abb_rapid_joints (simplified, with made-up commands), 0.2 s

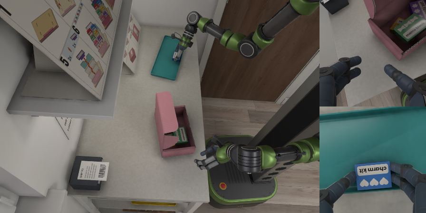R joints 49 11 77 42 -97 57, 458 -513 826, 25 -9 -96, -33 -95 0, 56, tips 0 -36 145, 12 37 147, -12 37 147. L joints 8 -17 118 38 -95 35, 451 174 915, 63 -12 -77, -54 -78 -32, 41, tips 0 29 146, 12 -28 147, -12 -29 147. Torso joints 709. Base. Camera 711 508 1823, -10 -55 -83, -99 8 7
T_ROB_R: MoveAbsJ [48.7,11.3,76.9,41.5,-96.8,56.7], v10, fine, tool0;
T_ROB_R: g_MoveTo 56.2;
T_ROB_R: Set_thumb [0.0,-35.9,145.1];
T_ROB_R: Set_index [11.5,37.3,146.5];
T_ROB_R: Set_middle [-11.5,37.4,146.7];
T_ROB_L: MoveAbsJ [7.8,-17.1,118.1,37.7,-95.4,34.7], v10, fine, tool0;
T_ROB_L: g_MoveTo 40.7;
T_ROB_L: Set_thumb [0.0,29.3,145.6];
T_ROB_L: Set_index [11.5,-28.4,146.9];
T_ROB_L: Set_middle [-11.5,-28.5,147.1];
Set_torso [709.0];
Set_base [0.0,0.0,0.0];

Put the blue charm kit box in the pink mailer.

T_ROB_R: MoveAbsJ [48.7,11.2,77.4,41.6,-97.1,57.0], v10, fine, tool0;
T_ROB_R: g_MoveTo 41.2;
T_ROB_R: Set_thumb [0.0,-25.8,143.3];
T_ROB_R: Set_index [11.5,28.7,145.6];
T_ROB_R: Set_middle [-11.5,28.9,145.8];
T_ROB_L: g_MoveTo 40.5;
T_ROB_L: Set_thumb [0.0,29.5,145.6];
T_ROB_L: Set_index [11.5,-28.2,147.1];
T_ROB_L: Set_middle [-11.5,-28.6,147.0];
